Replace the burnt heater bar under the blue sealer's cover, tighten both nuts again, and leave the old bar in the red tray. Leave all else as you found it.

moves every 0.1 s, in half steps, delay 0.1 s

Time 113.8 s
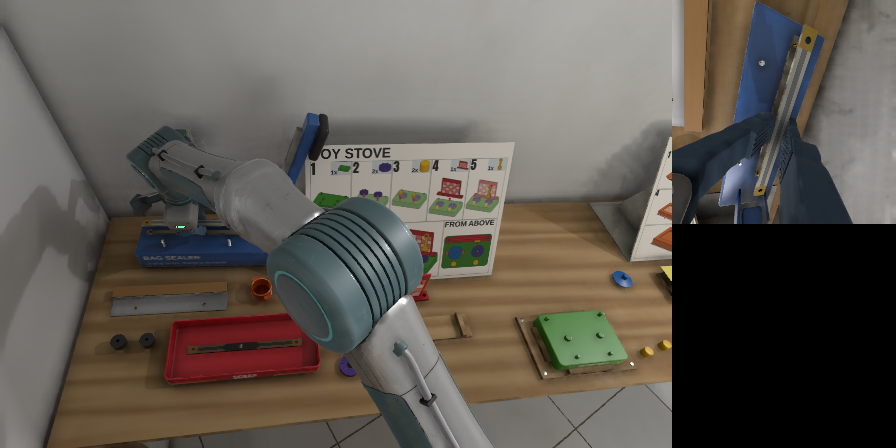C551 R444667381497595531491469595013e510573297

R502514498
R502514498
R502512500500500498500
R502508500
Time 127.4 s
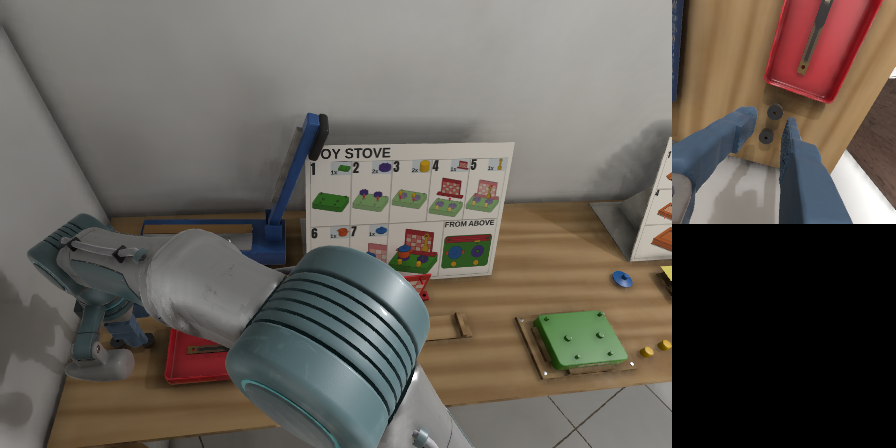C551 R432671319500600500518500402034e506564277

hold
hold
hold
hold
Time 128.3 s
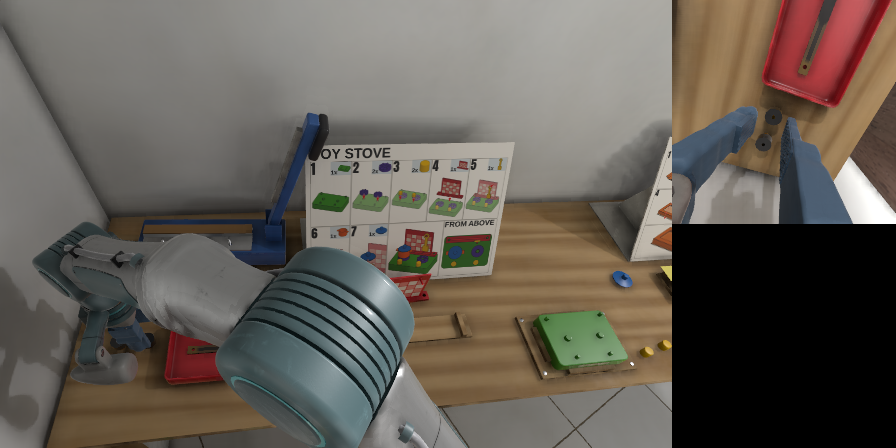C551 R432675319500600500516500401034e504565277

R502528500500504500500
R502528502500504500500
R504524503
R502518502
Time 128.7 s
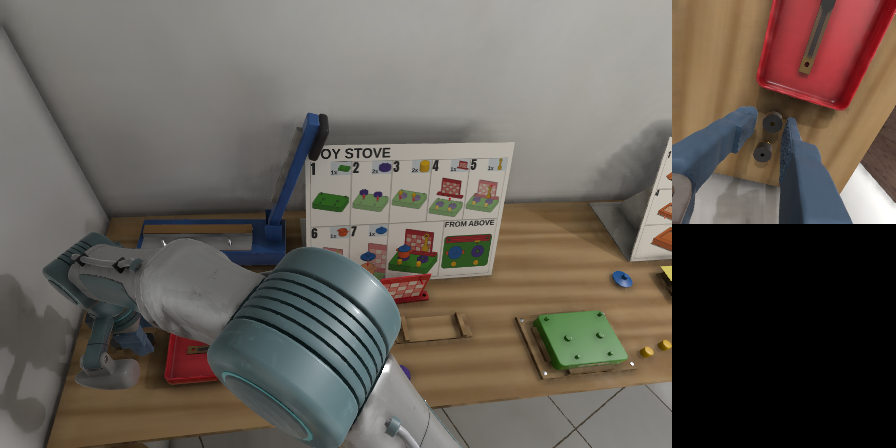C551 R432681319500600500512500401034e502568279

R502512502
hold
R504500500
R502498500500500502483
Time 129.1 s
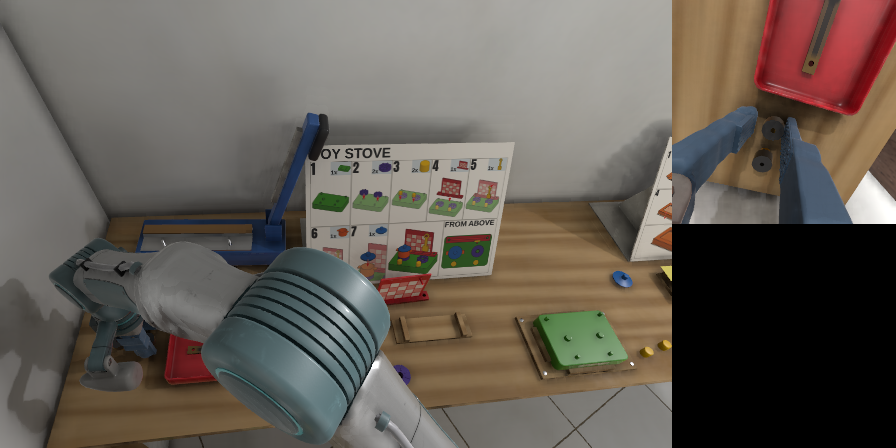C551 R432684320500600500512500401034e501569279

hold
R502498500500500500500
hold
hold
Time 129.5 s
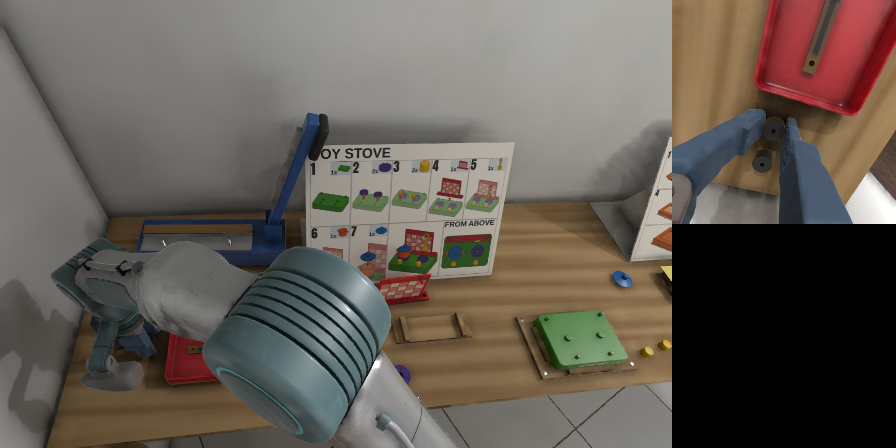C551 R432684320500600500512500401024e501569279

R504494500
R504490500500500500490
R502484500
R502476500
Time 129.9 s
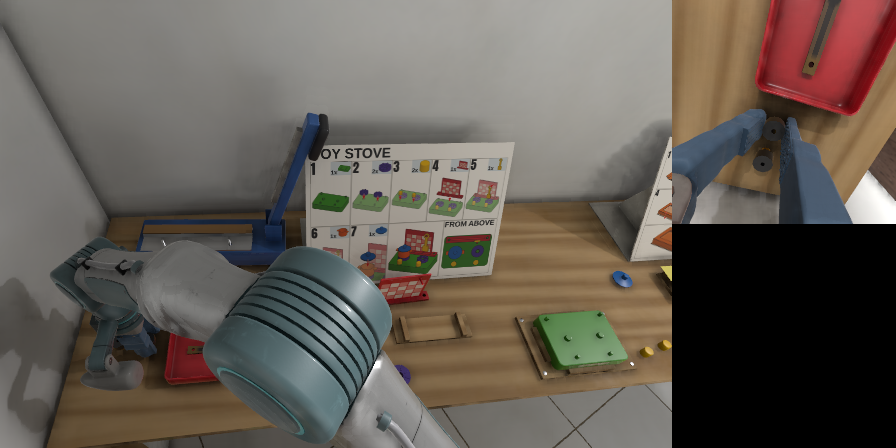C551 R432683320500600500512500401024e502568279

R502468500
R502460500
R502454500
R502448500
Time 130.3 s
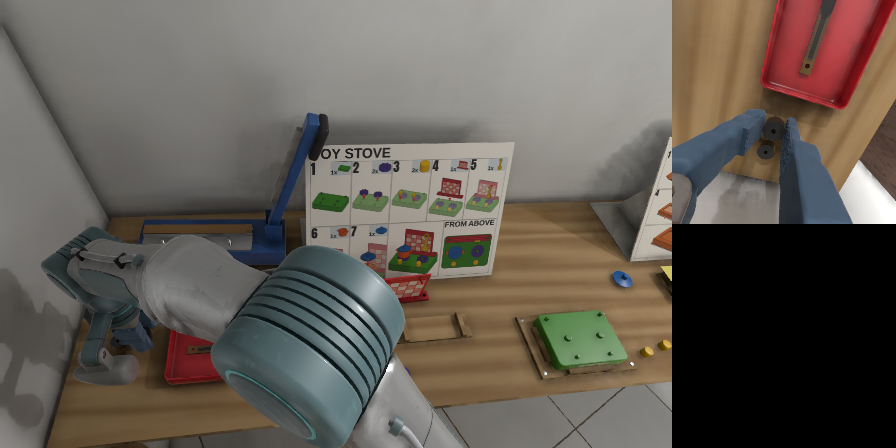C551 R432676320500600500512500401024e504566278

R502448498
R502454498
R502466500
R502478500
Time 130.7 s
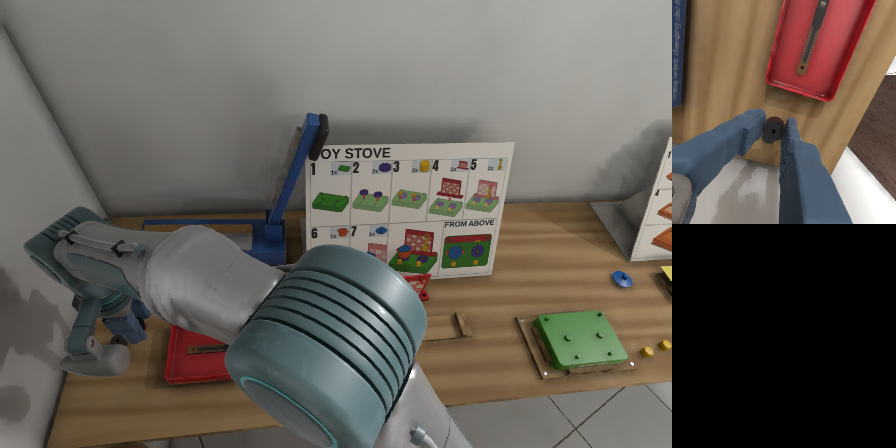C551 R432667320500600500512500401024e507563276

R504490500
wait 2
R502496500
hold
R507494509503500504500
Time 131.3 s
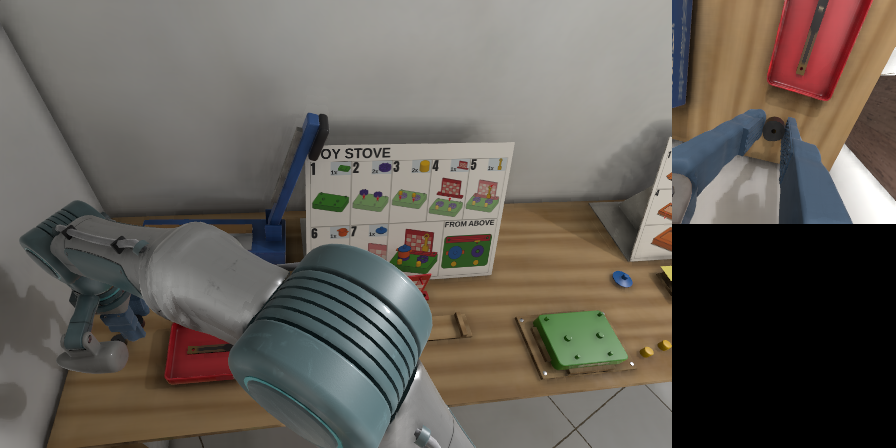C551 R432666320500600500512500401024e507563276

R514492520507502511500
R525486541514504520500
R535482561521508527500
R547476580527512531500
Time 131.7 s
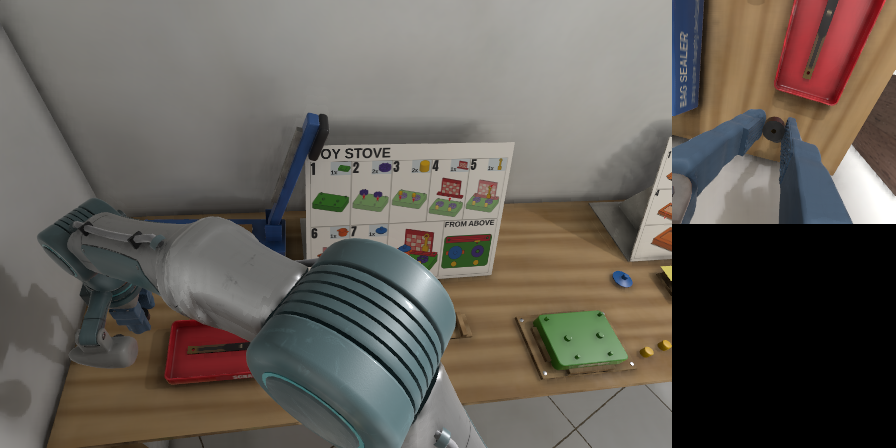C551 R435664326491599507510508401024e515557275

R553474594525514533500
R558474599516516521500
R559476598503516508500
R560478595488514489500
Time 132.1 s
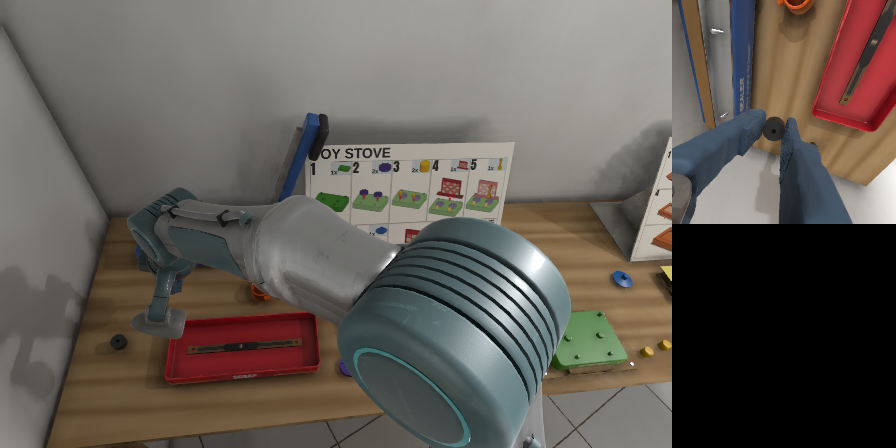C551 R446660345474594522497522402024e525553278

R563482591478510476500
R555486581474508468500
R547488566475506471500
R535492544481504477500
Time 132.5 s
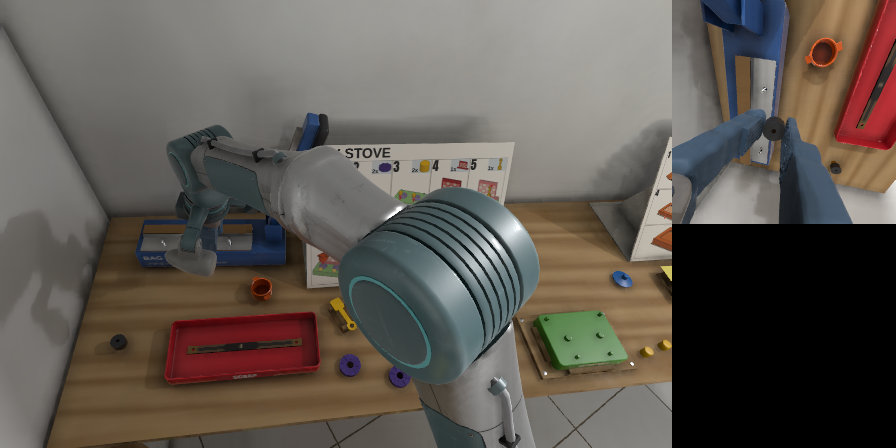C551 R457656364491599508492507401024e522562292

R522494524487502485500
R511496509
hold
hold
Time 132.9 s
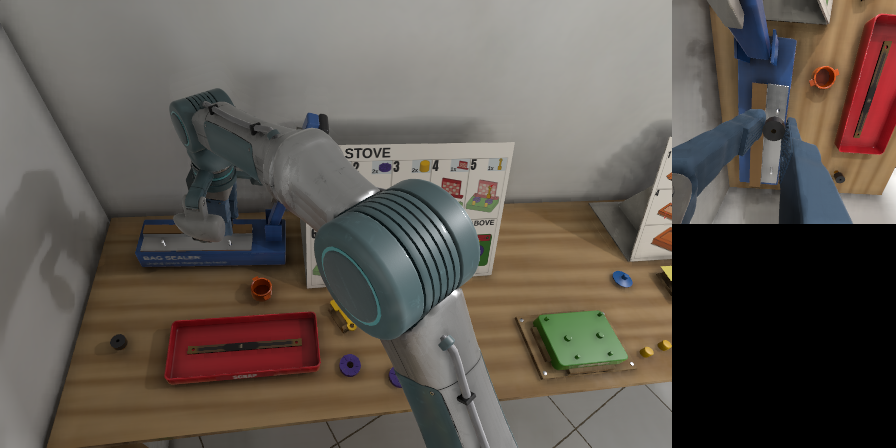C551 R461656369500600500491500400024e520567297

hold
hold
hold
R502500498
R502506498
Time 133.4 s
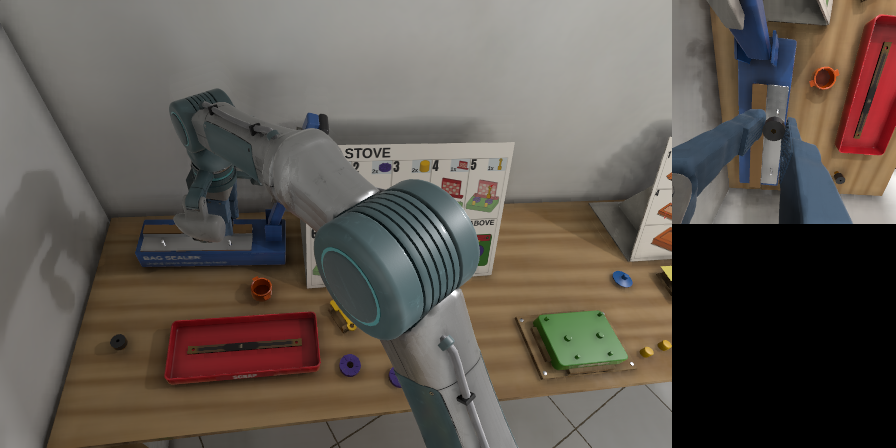C551 R461656369500600500491500400024e520567297

R500514498
R500520498
R500524498
R500526498
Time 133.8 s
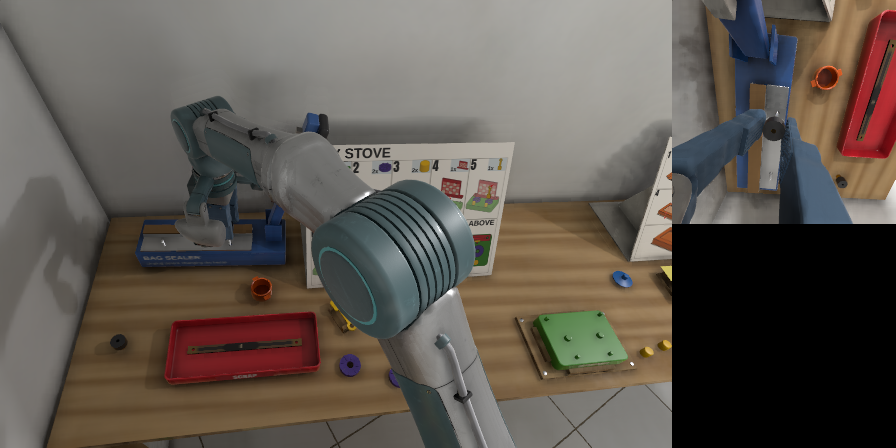C551 R461660369500600500491500400024e519568298

R500524498
R500520498
R502516498
R502514498
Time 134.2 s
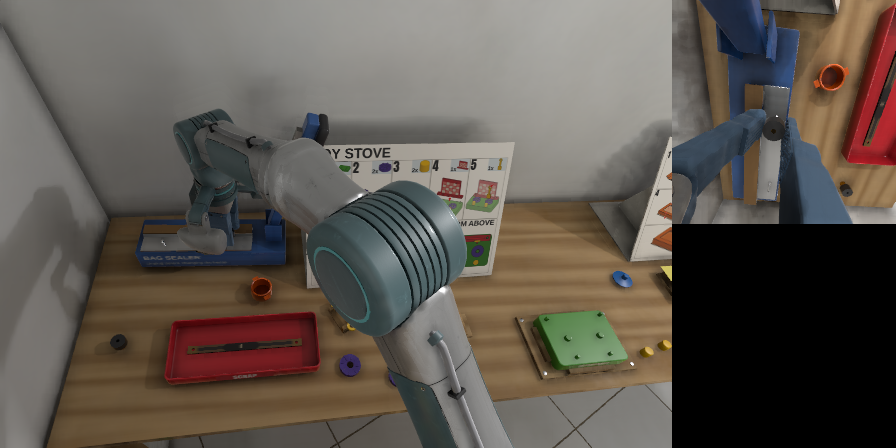C551 R461665369500600500491500400024e518569299

R502512500
R502512500
R502508498
R502504498
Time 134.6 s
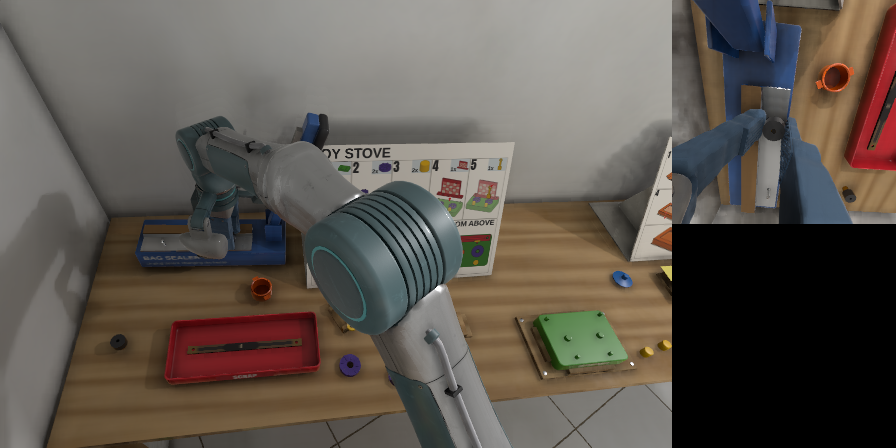C551 R461668369500600500491500400024e517570299

hold
hold
R500500500500522500500
R496500500500546500500
R494500501500568500500
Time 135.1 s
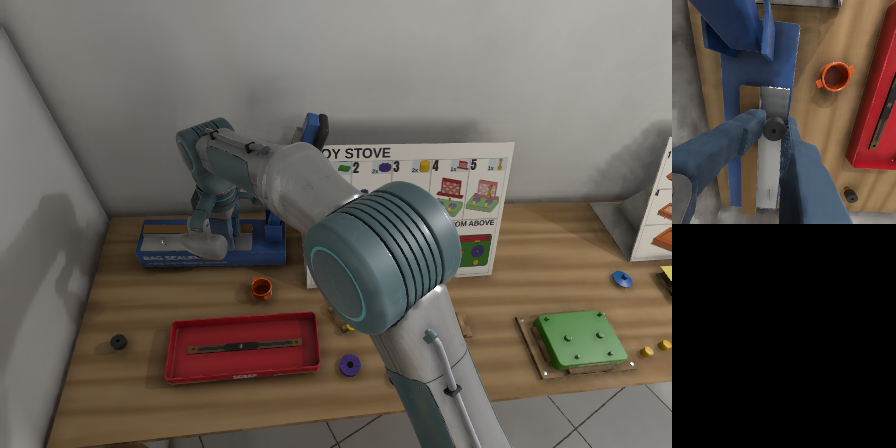C551 R461668369500600500481500402024e517570300

R495500503500584500500
R493500505500592500500
R494500506500592500500
R495500507498592501500
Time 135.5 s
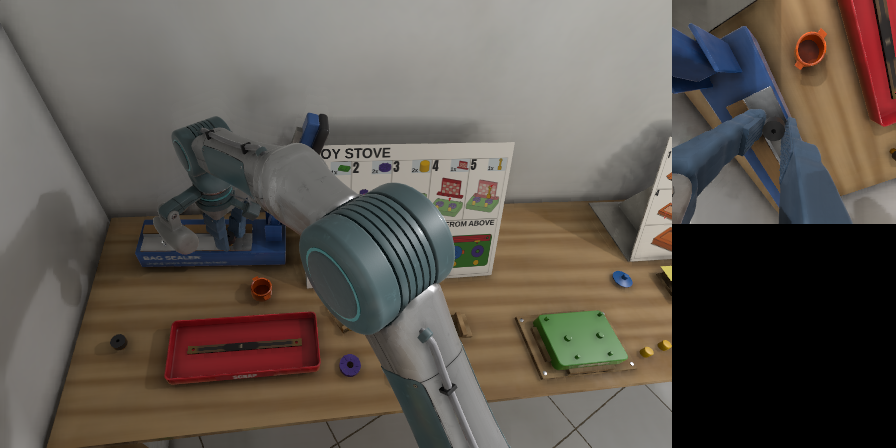C551 R459668370500600500429500430024e516571300

R496500507499590502500
R499500506500578500500
R500500504500560500510
R501500502500534500507
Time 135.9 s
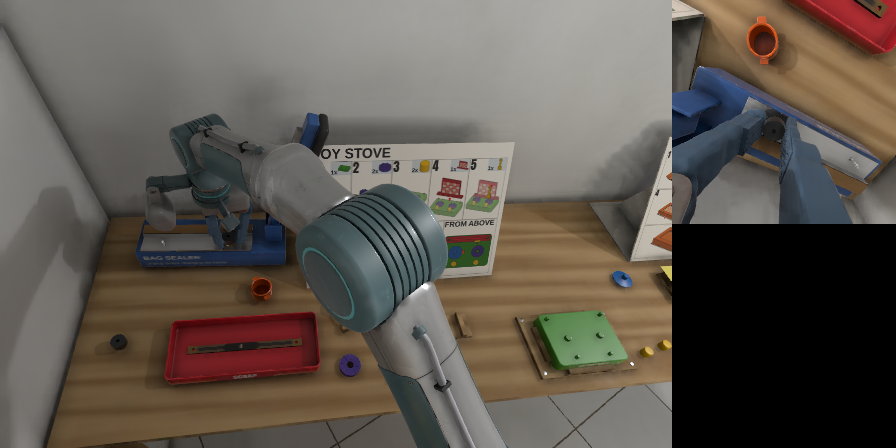C551 R458668371500600501402500481024e515573301

hold
hold
R502496498500496502500
R501494494500474500500
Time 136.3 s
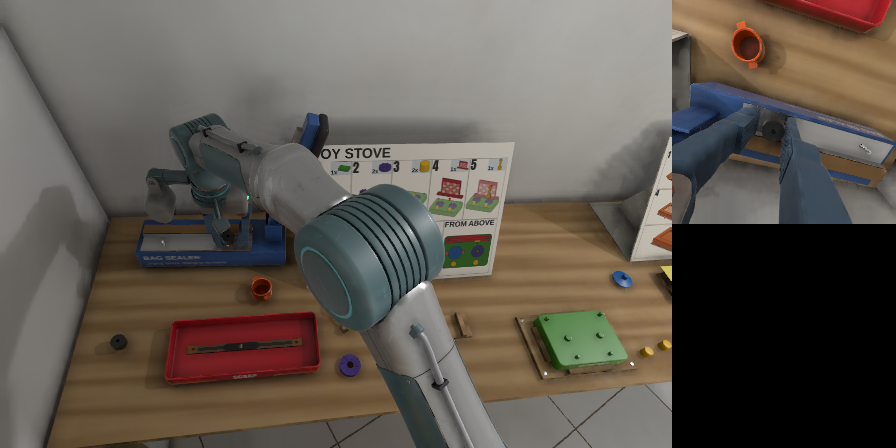C551 R458669372500600500400500491031e515573302

R499492490500444500500
R500492486500414500500
R506496487500394500500
R511498487500386500500
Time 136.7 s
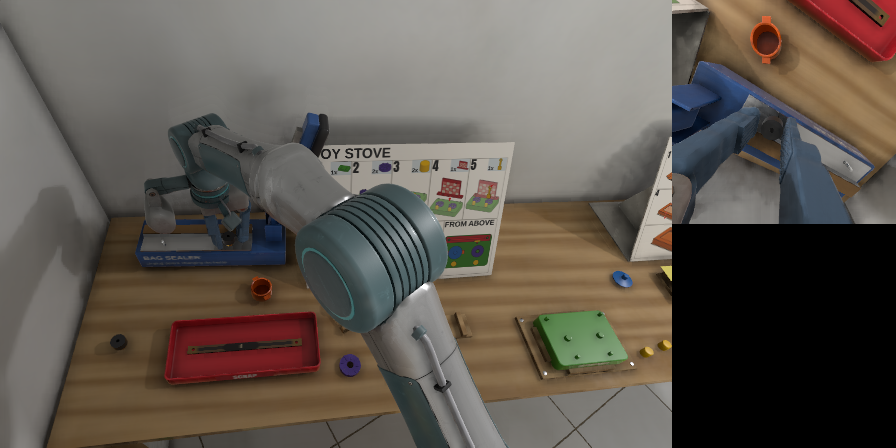C551 R458668370500600500415500447031e516571300

R513498490500384500500
R515496493500384500500
R516496496500384500500
R516498500502384499500
